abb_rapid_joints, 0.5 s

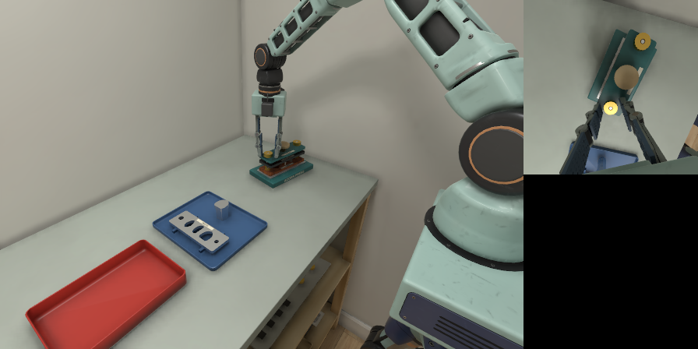R joints 27 48 11 81 -10 53 48, 576 -201 108, -1 0 -100, -88 -47 1, 40. Torso joints 432. Base. Camera 98 471 514, 51 -68 -52, -80 -61 1
MoveAbsJ [27.0,47.7,10.7,80.6,-9.9,53.2,48.1], vmax, fine, tool0;
g_MoveTo 39.5;
Set_torso [431.9];
Set_base [0.0,0.0,0.0];

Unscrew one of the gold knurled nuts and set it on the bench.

MoveAbsJ [27.0,47.9,10.7,80.4,-9.9,53.3,48.0], vmax, fine, tool0;
g_MoveTo 0.0;
Set_base [-0.2,0.2,0.0];
